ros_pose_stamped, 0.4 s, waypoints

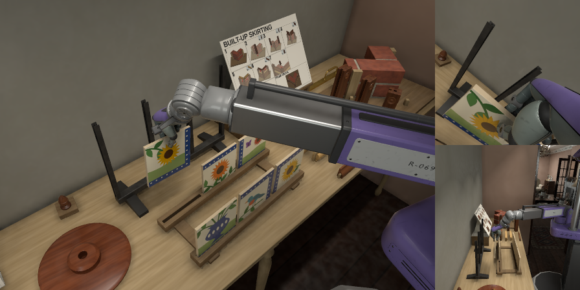R 585 555 297, 1 -4 -100, 96 27 0, 3, tips 15 37 122, 23 55 121, 8 56 123, -8 29 71, -16 29 63. Base. Camera -88 702 904, 67 -30 -68, -40 -92 0
pose: {position: {x: 0.5853, y: 0.5546, z: 0.2971}, orientation: {x: 0.602, y: 0.798, z: -0.013, w: 0.019}}
gripper: {position: 0.0034}
thumb: {thumb_x: 0.0154, thumb_y: 0.0374, thumb_z: 0.1216}
index: {index_x: 0.0228, index_y: 0.0553, index_z: 0.1213}
middle: {middle_x: 0.0080, middle_y: 0.0561, middle_z: 0.1228}
ring: {ring_x: -0.0081, ring_y: 0.0287, ring_z: 0.0713}
little: {little_x: -0.0162, little_y: 0.0292, little_z: 0.0627}
base: {forward: 0.0000, left: 0.0000, turn_left: 0.000}

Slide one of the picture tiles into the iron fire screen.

pose: {position: {x: 0.6652, y: 0.4739, z: 0.4038}, orientation: {x: 0.595, y: 0.804, z: -0.010, w: 0.019}}
gripper: {position: 0.0000}
thumb: {thumb_x: 0.0189, thumb_y: 0.0636, thumb_z: 0.1084}
index: {index_x: 0.0209, index_y: 0.0432, index_z: 0.1169}
middle: {middle_x: 0.0052, middle_y: 0.0427, middle_z: 0.1156}
ring: {ring_x: -0.0084, ring_y: 0.0287, ring_z: 0.0694}
little: {little_x: -0.0154, little_y: 0.0294, little_z: 0.0642}
